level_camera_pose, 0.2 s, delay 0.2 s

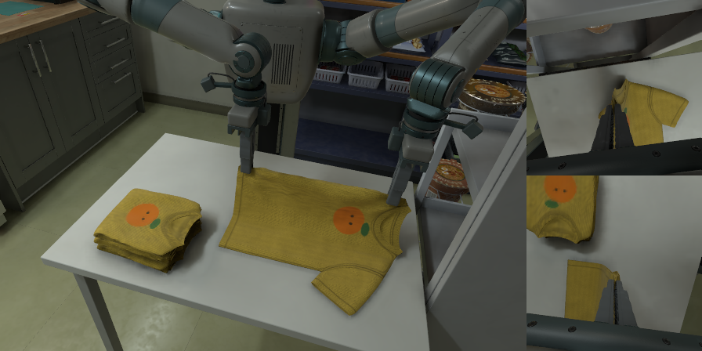R -13 483 669, 0 100 0, 27 0 96, 4. L 306 484 578, -1 100 1, -27 0 -96, 4. Base. Camera 612, 3 60 80, 100 -5 0
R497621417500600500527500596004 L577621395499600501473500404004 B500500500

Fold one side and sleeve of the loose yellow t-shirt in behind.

R494612409500600500527500596000 L574612387499600500473500404004
